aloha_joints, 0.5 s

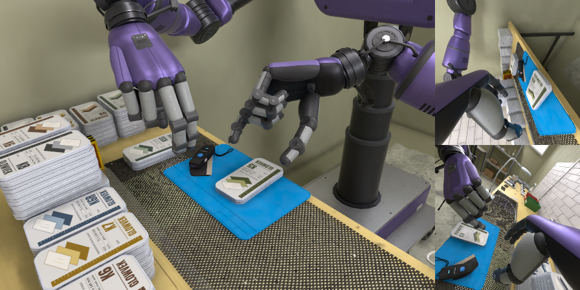R joints 71 9 -44 64 74 -85 -40, 879 -13 930, -2 2 -100, 15 99 2, 107, tips 27 15 218, 41 148 219, 11 149 219, -17 70 116, -37 68 105. L joints 41 38 -56 131 7 -63 -14, 733 129 895, 81 18 -56, -28 96 -9, 73, tips 27 -14 218, 27 -150 220, 11 -76 130, -18 -70 116, -37 -68 104. Torso joints 409. Camera 1185 604 1288, -49 -70 -51, -80 60 -6
[0.718, 0.665, -0.984, 2.295, 0.122, -1.101, -0.243, 0.43, 0.027, -0.014, 0.218, 0.027, -0.150, 0.220, 0.011, -0.076, 0.130, -0.018, -0.070, 0.116, -0.037, -0.068, 0.104, 1.244, 0.156, -0.761, 1.115, 1.296, -1.488, -0.703, 0.64, 0.027, 0.015, 0.218, 0.041, 0.148, 0.219, 0.011, 0.149, 0.219, -0.017, 0.070, 0.116, -0.037, 0.068, 0.105, 0.409]

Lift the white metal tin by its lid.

[0.694, 0.675, -1.108, 2.235, 0.038, -0.911, -0.371, 0.43, 0.027, -0.014, 0.218, 0.027, -0.150, 0.220, 0.011, -0.076, 0.130, -0.018, -0.070, 0.116, -0.037, -0.068, 0.104, 1.308, 0.074, -0.766, 0.897, 1.387, -1.586, -1.022, 0.64, 0.027, 0.015, 0.218, 0.041, 0.148, 0.219, 0.011, 0.149, 0.219, -0.017, 0.071, 0.116, -0.036, 0.068, 0.105, 0.411]
